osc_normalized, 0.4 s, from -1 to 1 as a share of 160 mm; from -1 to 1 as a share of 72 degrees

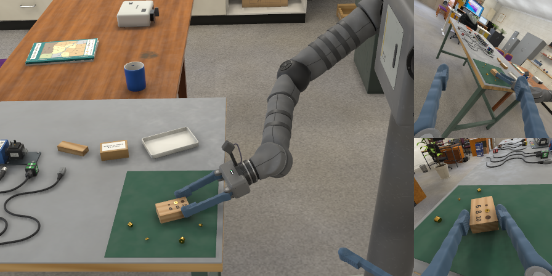R 626 267 28, 89 35 -28, 36 -93 -1, 48. L 320 676 185, 89 -45 -7, -40 -83 39, 124. Camera 458 1322 932, 8 -83 -56, -100 -7 -4

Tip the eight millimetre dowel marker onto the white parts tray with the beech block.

[0.023, -0.137, 0.200, 0.068, 0.042, -0.031, 0.37, 0.000, 0.000, 0.000, 0.000, 0.000, 0.000, -1.00]
